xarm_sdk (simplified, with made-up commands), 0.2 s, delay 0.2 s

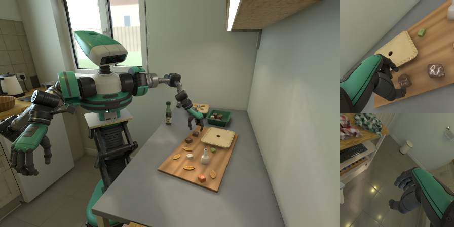R 520 -349 177, 0 -1 -100, 78 -63 0, 40, tips 15 19 124, 21 74 125, 4 74 126, -12 75 122, -27 77 109. L 416 415 62, -1 0 -100, -81 -58 0, 30, tips 15 -16 124, 15 -78 126, 6 -43 74, -10 -40 66, -22 -39 59. Base. Camera 1139 -245 540, -78 51 -36, 55 84 0
right.set_servo_cartesian([520.3, -348.9, 176.9, 179.7, 0.2, 50.9])
right.set_gripper_position(350)
right.move_thumb(15.2, 19.5, 124.2)
right.move_index(21.0, 73.9, 125.2)
right.move_middle(4.2, 74.2, 125.7)
right.move_ring(-12.4, 74.9, 121.5)
right.move_little(-27.3, 77.3, 109.3)
left.set_servo_cartesian([415.7, 415.4, 62.2, 179.8, 0.3, -54.3])
left.set_gripper_position(266)
left.move_thumb(15.0, -15.7, 124.1)
left.move_index(15.4, -78.2, 125.6)
left.move_middle(6.1, -43.4, 73.9)
left.move_ring(-9.5, -40.2, 65.8)
left.move_little(-21.5, -39.3, 59.4)
base.move(0.0, 0.0, 0.0)

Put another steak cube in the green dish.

right.set_servo_cartesian([520.3, -349.0, 176.9, 179.7, 0.2, 50.9])
right.set_gripper_position(353)
right.move_thumb(14.7, 18.8, 124.4)
right.move_index(20.9, 74.3, 126.0)
right.move_middle(4.2, 74.1, 125.7)
right.move_ring(-12.4, 75.2, 121.5)
right.move_little(-27.6, 77.3, 109.3)
left.set_servo_cartesian([415.9, 414.6, 36.7, 179.8, 0.2, -54.3])
left.set_gripper_position(180)
left.move_thumb(15.0, -22.0, 124.1)
left.move_index(15.4, -71.1, 125.6)
left.move_middle(6.1, -43.4, 75.0)
left.move_ring(-10.5, -40.2, 65.9)
left.move_little(-21.4, -39.3, 58.9)
base.move(0.0, 0.1, 0.0)
